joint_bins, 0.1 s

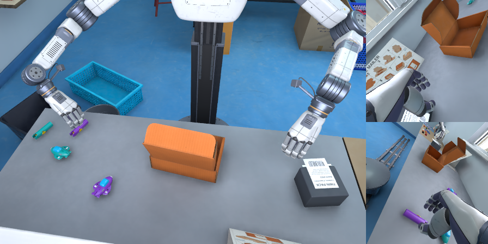R joints 5 56 -9 68 97 -75 -94, 424 -495 828, 0 0 -100, 35 94 0, 38, tips 15 20 124, 21 73 125, 4 74 125, -12 74 122, -28 76 109. L joints 14 59 -28 100 69 -50 -19, 505 327 895, 0 0 -100, -80 61 0, 37, tips 15 -21 124, 21 -73 125, 4 -73 125, -13 -73 122, -27 -76 109. Torso joints 798. Base. Camera 1093 57 1608, -67 -11 -74, -14 99 -1

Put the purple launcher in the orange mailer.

128 128 128 128 128 128 128 101 128 128 128 128 128 128 128 128 128 128 128 128 128 128 128 128 128 128 128 128 128 128 97 128 128 128 128 128 128 128 128 128 128 128 128 128 128 128 128 128 128 128
